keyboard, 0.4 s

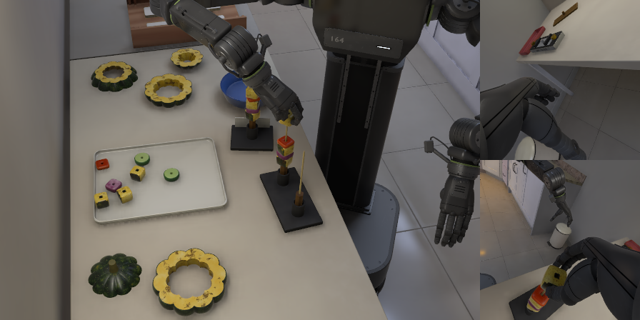R 108 822 993, 19 96 21, 75 0 -66, 26, tips 12 20 104, 20 58 106, 6 59 105, -9 36 47, -18 35 43. L 438 964 799, 0 100 0, 31 0 95, 81, tips 13 10 103, 18 -89 104, 3 -90 105, -11 -90 102, -24 -88 86. Base. Camera 1850, 0 70 72, 100 0 0

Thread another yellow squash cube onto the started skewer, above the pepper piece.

R> f28 x15
